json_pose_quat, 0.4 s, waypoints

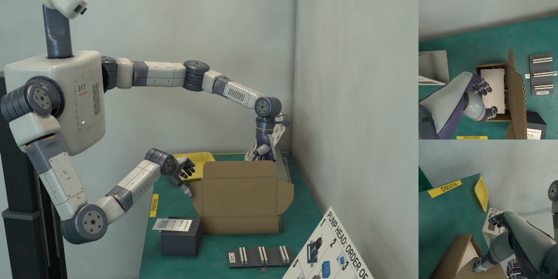R 367 198 147, 47 39 -79, -39 90 21, 96, tips 15 -13 123, 21 106 124, 4 106 125, -13 107 122, -28 104 102. L 581 247 193, -49 -57 -66, -48 -46 75, 36, tips 15 -21 124, 21 -72 126, 4 -73 125, -13 -73 122, -28 -74 109. Base. Camera 859 -1380 846, -24 92 -31, 97 25 -2
{"right": {"position": [0.367, 0.198, 0.147], "rotation": [0.279, -0.161, 0.933, 0.161], "gripper": 0.096, "thumb": [0.015, -0.013, 0.123], "index": [0.021, 0.106, 0.124], "middle": [0.004, 0.106, 0.125], "ring": [-0.013, 0.107, 0.122], "little": [-0.028, 0.104, 0.102]}, "left": {"position": [0.581, 0.247, 0.193], "rotation": [0.390, 0.843, -0.345, -0.131], "gripper": 0.036, "thumb": [0.015, -0.021, 0.124], "index": [0.021, -0.072, 0.126], "middle": [0.004, -0.073, 0.125], "ring": [-0.013, -0.073, 0.122], "little": [-0.028, -0.074, 0.109]}, "base": [0.000, 0.000, 0.000]}

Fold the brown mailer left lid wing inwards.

{"right": {"rotation": [0.279, -0.163, 0.932, 0.162], "thumb": [0.015, -0.011, 0.124]}, "left": {"position": [0.610, 0.253, 0.230], "rotation": [0.321, 0.742, -0.557, -0.187], "index": [0.021, -0.072, 0.125], "ring": [-0.013, -0.072, 0.122], "little": [-0.028, -0.075, 0.109]}, "base": [0.000, 0.000, -0.001]}
